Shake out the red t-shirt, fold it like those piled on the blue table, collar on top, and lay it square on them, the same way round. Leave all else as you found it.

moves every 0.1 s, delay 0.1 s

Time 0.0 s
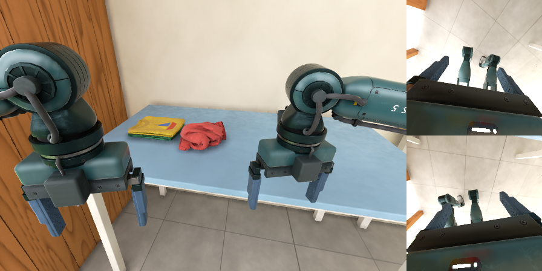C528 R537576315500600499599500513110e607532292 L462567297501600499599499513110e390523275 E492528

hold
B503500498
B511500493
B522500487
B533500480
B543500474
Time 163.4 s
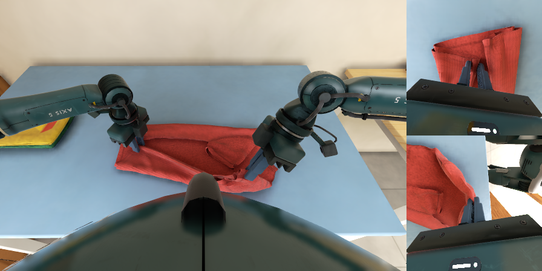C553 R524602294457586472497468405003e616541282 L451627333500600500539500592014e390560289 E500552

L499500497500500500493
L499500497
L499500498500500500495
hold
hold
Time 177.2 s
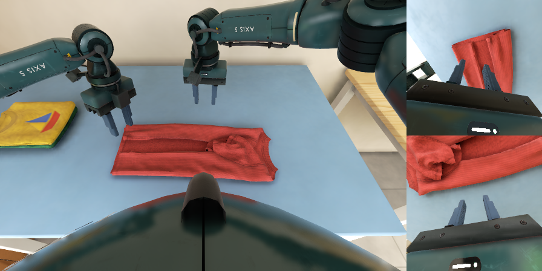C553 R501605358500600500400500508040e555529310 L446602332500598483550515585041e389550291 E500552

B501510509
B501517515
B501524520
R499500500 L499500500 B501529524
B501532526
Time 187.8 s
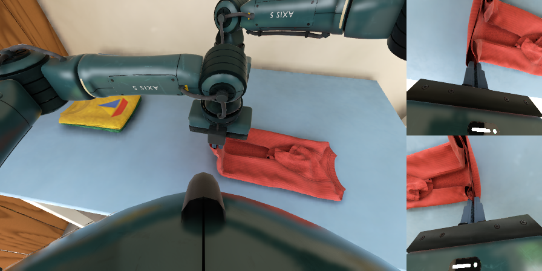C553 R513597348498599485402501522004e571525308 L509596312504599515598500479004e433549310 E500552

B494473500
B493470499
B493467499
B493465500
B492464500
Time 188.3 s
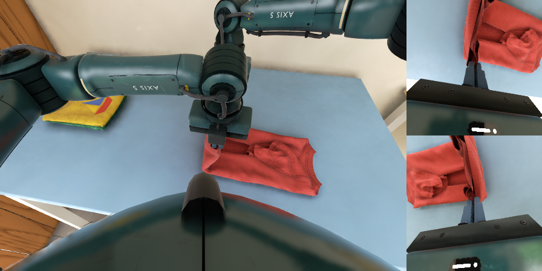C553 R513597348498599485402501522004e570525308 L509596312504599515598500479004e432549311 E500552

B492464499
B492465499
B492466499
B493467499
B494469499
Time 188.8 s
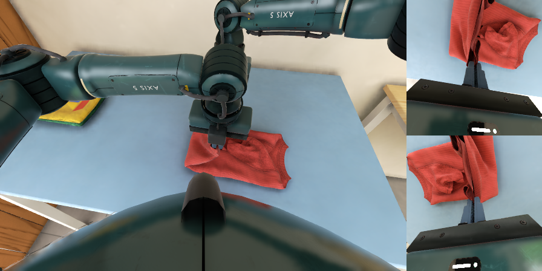C553 R513598348497599485402501522004e571525308 L509596312503599515598500479004e434549310 E500552

B494472500
B494475500
B495479500
B497484500
B498489500
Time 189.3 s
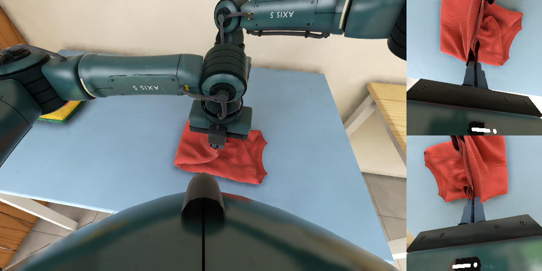C553 R513597348497599485402501522004e570525308 L509596313503599515598500479004e432549311 E500552

B498493499
hold
hold
hold
hold
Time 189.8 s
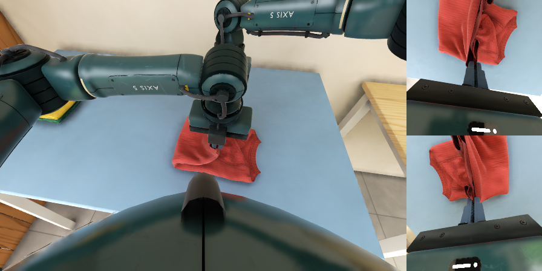C553 R513597348497599485402501522004e570525308 L509596312503599515598500479004e432549311 E500552

hold
hold
hold
hold
R511509497501500504500 L510509498501500503500
R521518495501499508500 L520518495501500506500
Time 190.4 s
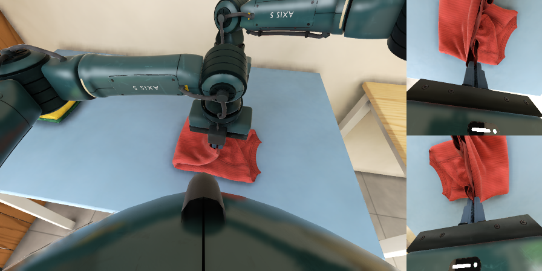C553 R514598348497599485402500521004e570525308 L509596312503599515598500479004e432549311 E500552

R525522495501499509500 L524521494502500508500
R522521495501500509500 L521520495502500508500
R518518495502500509500 L517519496502499507500
R516518496502499509500 L516518496502499506500
R514517497501500506500 L514517497500500505500
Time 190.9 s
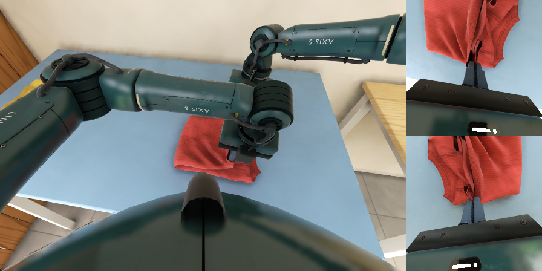C553 R525609345480597488404483520004e588531304 L520607310489598519597515480003e450552310 E500552

R513516497500501503500 L512516497499501503500
R511516497501500502500 L510515497499501502500
R510516498501500502500 L510515497
R509514499501501502500 L509514498500500502500
R508514499501501502500 L507514499499500502500
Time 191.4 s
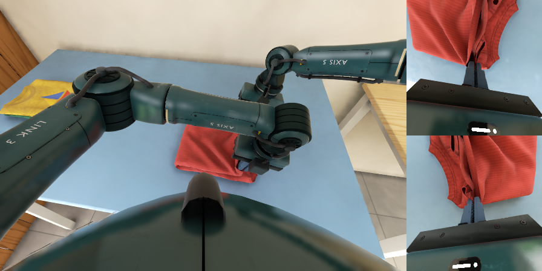C553 R532618343474596490405476521004e595537300 L527616308484597518596520479003e460555308 E500552

R506513498501501502500 L505513499499501502500
R504512498500501502500 L503511499
R502506500 L502506499
hold
R500500500 L500500500
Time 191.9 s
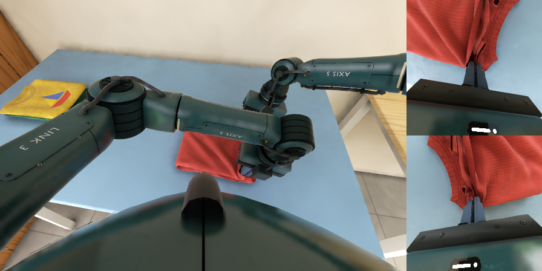C553 R534623343471595491406474522004e598540298 L529621308481597517595522478004e464558306 E500552

hold
hold
hold
R499500500 L500500500500500501500
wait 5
R501503500 L501503499
R503505499501500501510 L503505499500500500510
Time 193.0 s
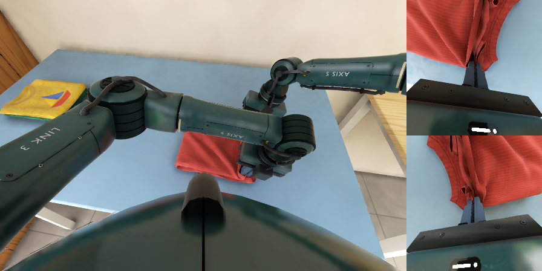C553 R534624343471595491406474522004e598541298 L529622308481597517595523478004e465558305 E500552

R504503499501500501508 L504503499500500500508
R505500499500500500515 L505501499500500500516
R505499500 L505499499
R506498500500500499516 L506498499499500500514
R507495499500500498500 L507495500499500498500
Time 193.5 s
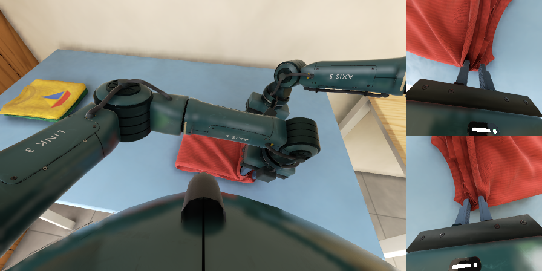C553 R537624342471595491406474522028e600541297 L532622307481597517595523478028e468558304 E500552

R507492498500500496504 L507492499498500497504
R507489499501500494500 L507489499498499497500
R507487500501501494504 L507487499498499497504
R505488499500501495500 L505488499498500496500
R503490499500500495504 L503490500498500496504
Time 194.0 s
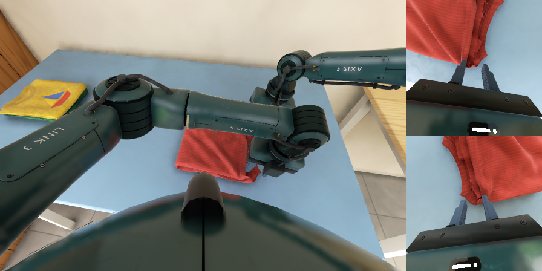C553 R541618342480598492404482522036e600536297 L535617306487598513596516478036e467556305 E500552

R501492500501500494500 L501492500497500496500e493503502
R500494501501500493504e491489505 L500495500497500495504
R499497501501500492500e489489506 L498497501497500495500
R498498501501501493500 L497498501497499495500
R498499501
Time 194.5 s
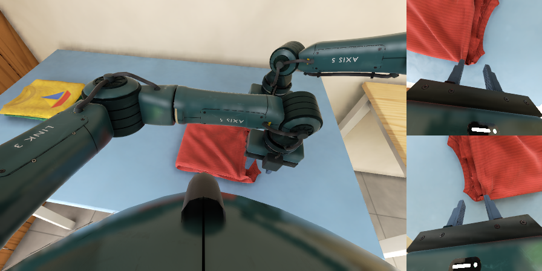C553 R541616342493600494403494522044e596531299 L535614307496600507597506478044e462558306 E500552

R499499501500500499500
hold
hold
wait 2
R492504501501500500505 L492504501499500500505
R484508502502500500510 L485508502498500500510
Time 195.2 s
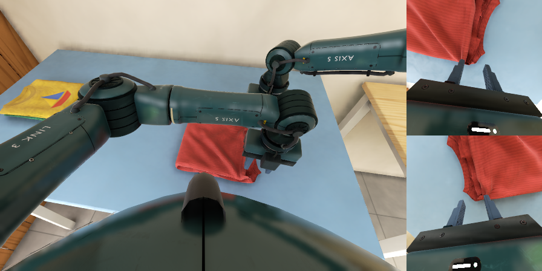C553 R540616342494600494403495523044e594531300 L535614307496600507597505478044e460558307 E500552

R484510503502500500500 L485509502
R490509502502500499500 L490509501
R497509500 L496509500
R501508500501500500500 L501508500
R503508500 L504508500
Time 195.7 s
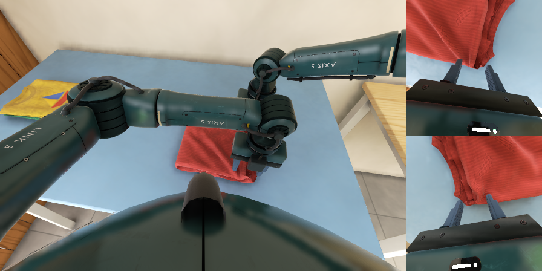C553 R534620343495600497403495522054e591533302 L529618307496600505597505478054e456560307 E500552

R505507499 L505507499
R506506499 L506506499
R507505499 L507505499
R508505498 L508505499
R509504498 L508504499
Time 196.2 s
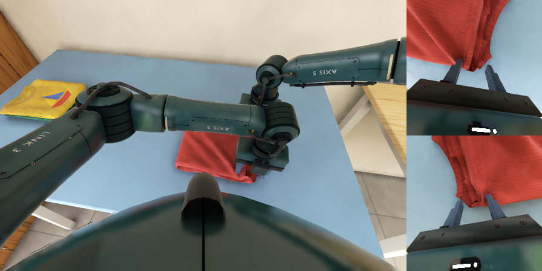C553 R537624343494600498403495522054e592534302 L532622307496600505597505478054e459562306 E500552

R508504499 L507504498
R506505500 L506505499
R503506500 L504506499499501500500
R502506500 L502506500
R501507500 L501507500500500500500
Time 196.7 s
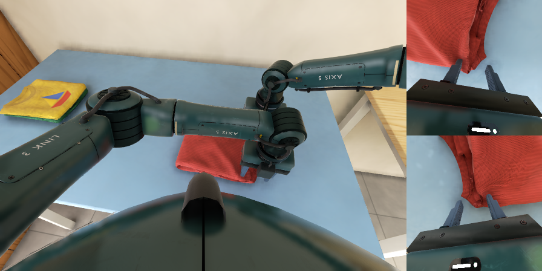C553 R541627342494600498403495522054e594536300 L536625306496600504597505477054e463563305 E500552

R501507500 L500507500
R500505499 L500505500
hold
hold
L500502500500500500500
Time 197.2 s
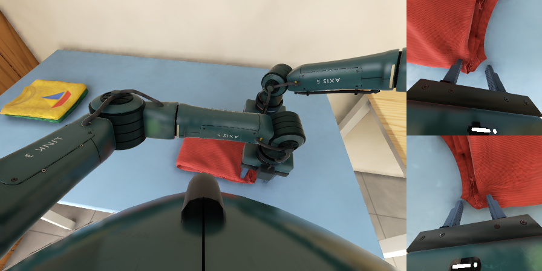C553 R541629342494600498403494522054e594537301 L536627306496600505597505478054e463564304 E500552

R501503499
hold
R501503499499500499494 L500502500500500499494
R500503500500500501500 L500503500500500501500
R498503500500500504489 L499503501500500504492
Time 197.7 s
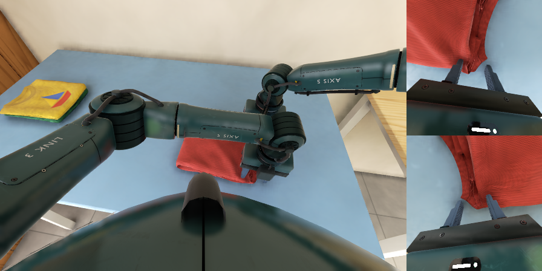C553 R541629342493600498403494522049e594537301 L536627307495600505597506478048e463564304 E500552

R498503500500500505500 L498502501501500505500
R498503500501500504494 L498503500501500505493
R497503500501500504500 L497503500501500504500
R498503500500500504492 L497502500500500504492
R497503500500500504500 L496502501500500504500
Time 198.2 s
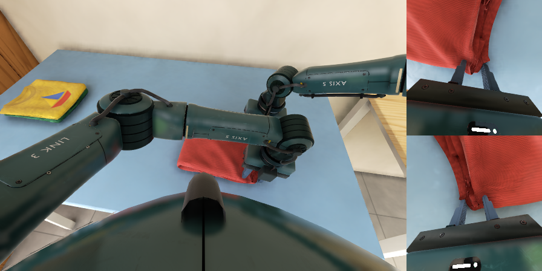C553 R539629343484599500404485522032e597539299 L534627307486599507596516478032e467563304 E500552

R497503500500500503494 L497502501500500502494
R497503500500500502500 L497502500500500502500
R497503500500500502493 L496502500500500502492
R496502500 L496502501
R497502500500500500491 L496502501500500501491
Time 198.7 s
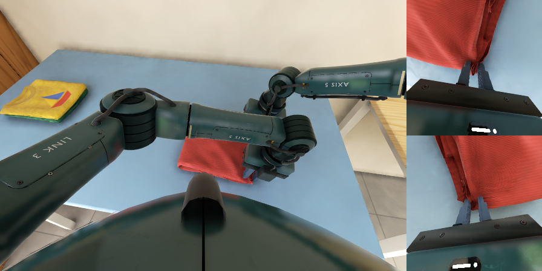C553 R537629343479598501405479522018e598540298 L533627307481598508595520478018e468562303 E500552

R496502500500500500491 L495502501500500501491
R496502500499500500495 L495502501500499500494
R496503500499500500495 L495502501500499500495
R498503500 L496503501
R499503500
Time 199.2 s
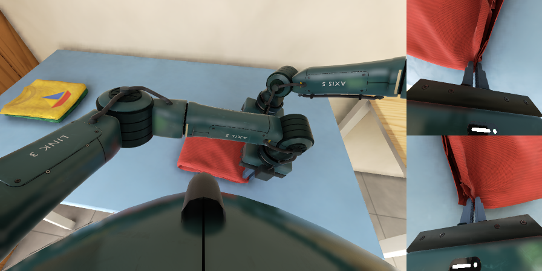C553 R535628343479598500405479522006e597540299 L531626307480598508595521478006e467561304 E500552

hold
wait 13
R501501500500500500510
R503498499500500500518
R504496499
R505495500500500499512
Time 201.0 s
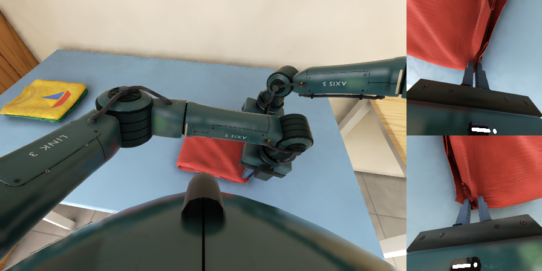C553 R536627343479598500405479522024e598539298 L531626307481598508595521478007e467561304 E500552

R505495501
R506496500499500499514
R506498500500500498500
R507500500501500498515e501494499
R507501500
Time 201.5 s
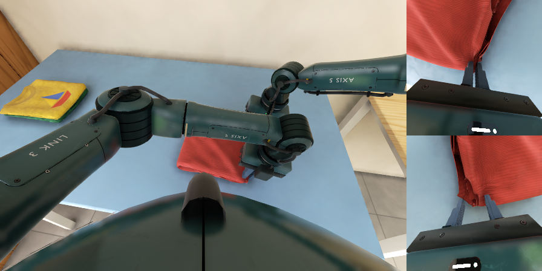C553 R539625343481598501404482522051e599537297 L531626307480598508595521478007e467562304 E500552

R506501501501500499500
R504503501
R501505501
R500506501
R500506500
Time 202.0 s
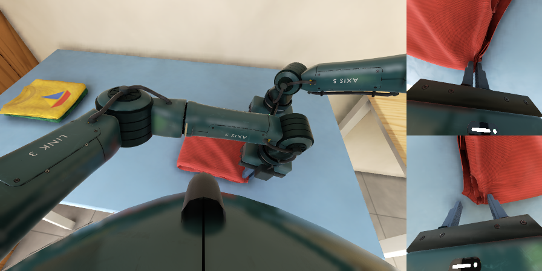C553 R541626343483598502404483522058e600537297 L531626307480598508595521478007e467561304 E500552

hold
hold
hold
R500501501
R500502501
R500502500
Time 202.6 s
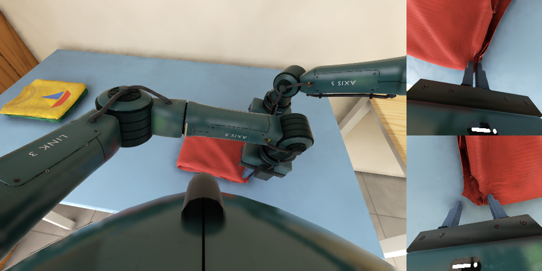C553 R542628343483598502404483522058e600538297 L531626307480598508595521478007e467561304 E500552

hold
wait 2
R499502499499500499493
R497502499499500498487
R496502500500500498500
R497502501500500498493
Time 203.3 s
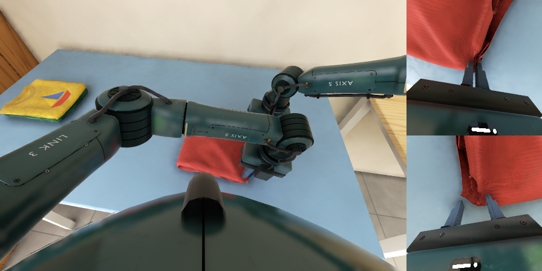C553 R541628343484599501404484522046e599538298 L531626307480598508595521478007e467561304 E500552

R497502500499500498500
R497503500499501498494
R497503501
R498503501500500500495
R497503500
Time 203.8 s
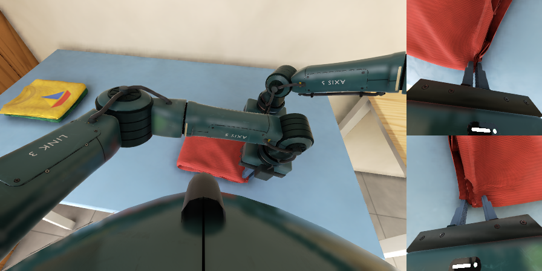C553 R539628343487599501403487523033e596538300 L531626307480598508595521478007e467561304 E500552

R498503500500499500494
R497503500500499501500
R497503500500500502493
R497503500500500502500
R497503500500500502491
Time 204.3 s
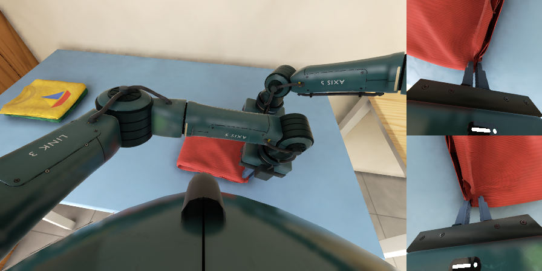C553 R537628343484599501404484522018e596538300 L531626307480598508595521478007e467561304 E500552

R496502501500500502491
R496502501500500502495
R497503501500500501495
R498503500
hold
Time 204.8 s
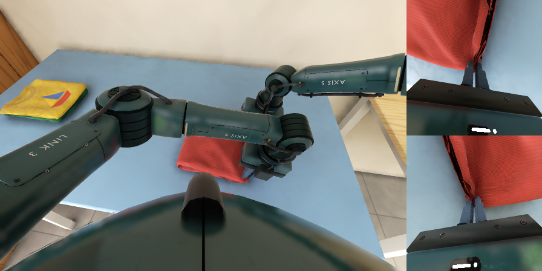C553 R536628344481598502404481522006e596539299 L531626307480598508595521478007e467561304 E500552

hold
hold
R497494500499500502500 L497495501501500501500
R495485500498499504500 L495486502502501502500
R494481501498499505490 L493480502503501502500
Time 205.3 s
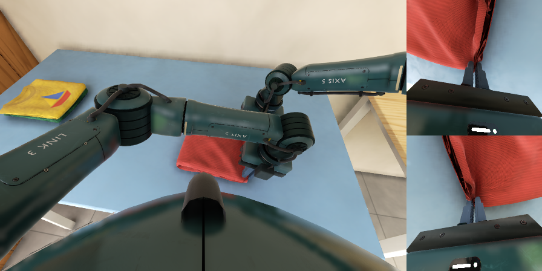C553 R535625343479598500405479522006e597538299 L530623307479597510595523478006e466559305 E500552

R493479502498499505500 L493477501503500503500e496492503
R491477502497499504500 L492477501503500503500e497491503
R490477502497500504500 L491478502502501502500e495486505
R488477502 L489476503502501501500e492478507
R488478503499499500500 L488477502501500500500e490477507
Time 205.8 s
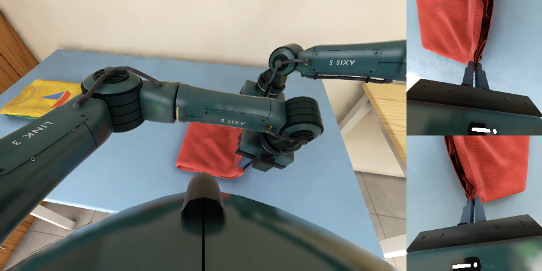C553 R530613345472596496406473522005e597534299 L525611308476596515594527478006e463552307 E500552

R492485502 L492486501e493486504
Le496495502
L501500500500500500500
hold
hold
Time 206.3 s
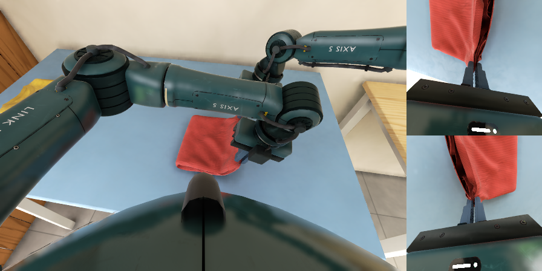C553 R528608345472596495406474521005e596532299 L523606309476596515594527478006e461547309 E500552

hold
L500501500
hold
L499501500
hold
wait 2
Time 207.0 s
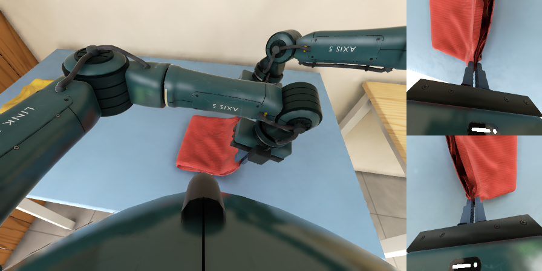C553 R528608345472596495406474521005e596532299 L523607309476596515594527478006e461547309 E500552

R491489502499500500500 L492489502e493484503
R483477503 L484477504501500499500e481473506
R479473504499500499500 L479473505501500498500e477474506
R478474504499500499500 L479474505501500498500e475473504
R478474505499500499500 L478474506e476473502
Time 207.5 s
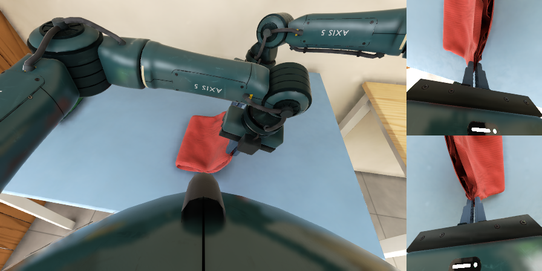C553 R519599347473596493406475522005e589528302 L515597311479596517595525479006e451537311 E500552

R478476505499500499500 L477476505501500499500
R477478505499499497500 L477478505500500497500
R475477505499499496500 L476478506499500496500
R474479505499500495500 L474480506498500495500
R474481506499500494500 L474480506499499495500
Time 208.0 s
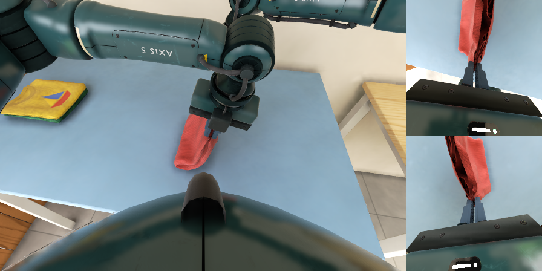C553 R506586350480597491404482521005e574522307 L501584314485598516596518478006e434529311 E500552

R474481506499499494500 L474481505499499495500
R475481505500499495500 L475482505499500495500
R478481504500500495500 L478481505499499495500
R482481504499500495500 L482481505499499495500
R485481503499499495500 L485482503499499495500
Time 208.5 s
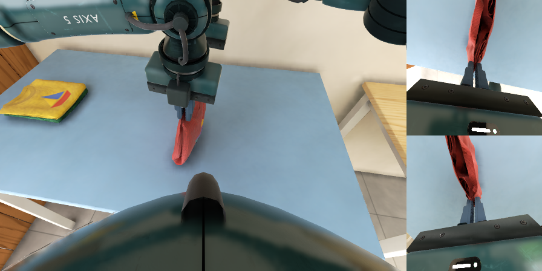C553 R494575353490599489402492521005e554518308 L489573317495599514598508479006e416526307 E500552

R488481503500499495500 L487482503499499496500
R489481503500500495500 L489482502499500496500
R490482502499500495500 L490482502499499496500
R491483501499499496500 L491482502499499496500
R493482501500499496500 L492482502499500496500
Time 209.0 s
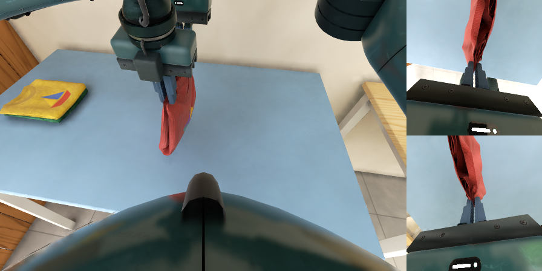C553 R487565355499599488402501519005e538516305 L483563318503599512598499481006e407524302 E500552

R495482501500499495500 L494482502499500496500
R496484501499500495500 L496484501499499496500
R498490500 L498490501499499497500
hold
hold
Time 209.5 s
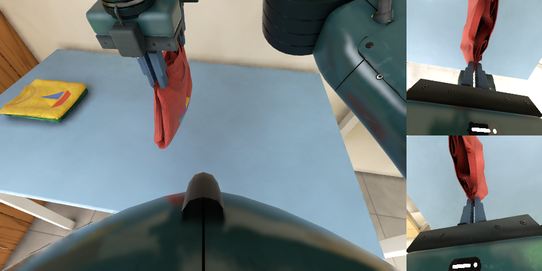C553 R486558355505599487402507519005e525517301 L481556319509599510598493481006e404523301 E500552

hold
hold
hold
R500500500
hold
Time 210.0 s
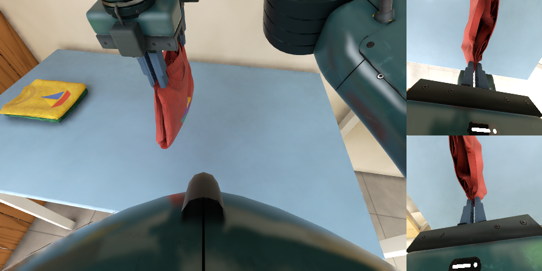C553 R486558355505599487402507519005e524517301 L481556319509599510598493481006e404523300 E500552

hold
hold
hold
hold
hold
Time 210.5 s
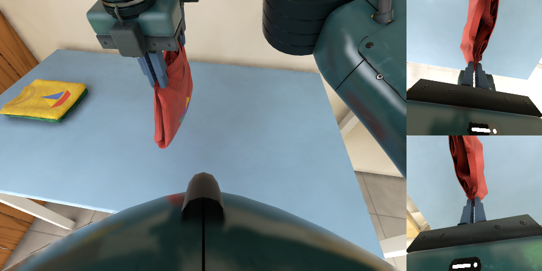C553 R486558355505599487402507519005e524517301 L481556319509599510598493481006e404523300 E500552

hold
hold
hold
hold
hold
R506500504503499499500 L506500504502500498500
